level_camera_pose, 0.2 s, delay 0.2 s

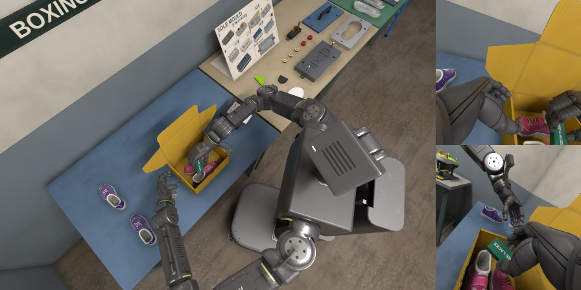R -75 938 310, -12 95 -29, -88 -23 -41, 26, tips 13 17 105, 17 58 105, 4 55 105, -10 52 102, -23 53 92. L -170 921 251, 47 57 68, 86 -13 -49, 49, tips 12 -8 105, 18 -70 106, 3 -70 106, -10 -71 103, -23 -72 92. Base. Camera 1084, 1 92 39, 100 -1 0
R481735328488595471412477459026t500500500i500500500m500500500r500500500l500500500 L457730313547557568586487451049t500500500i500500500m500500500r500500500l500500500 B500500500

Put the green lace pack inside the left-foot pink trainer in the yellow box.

R480740325500597477412489454011t500508499i500497499m500495498r500498500 L457730313547557568586487451050t501500500i500499500l501500500
